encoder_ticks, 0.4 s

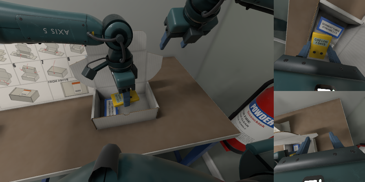R joints 118 56 -88 123 -96 89 -113, 456 -209 1048, 60 -1 -80, -1 -100 0, 64. L joints 112 11 -102 99 -69 80 3, 384 -26 910, 0 0 -100, 99 16 0, 55. Torso joints 275. Base. Head -11 45. Camera 109 -16 1205, 70 -14 -70, -20 -98 0
3396,2685,1049,3444,951,3062,765,64,3328,2169,891,3175,1265,2958,2087,55,275,0,0,2048,1918,2557

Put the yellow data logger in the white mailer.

3396,2685,1049,3445,951,3061,765,64,3249,2058,850,3091,1203,2897,2005,41,275,0,0,2048,1918,2557
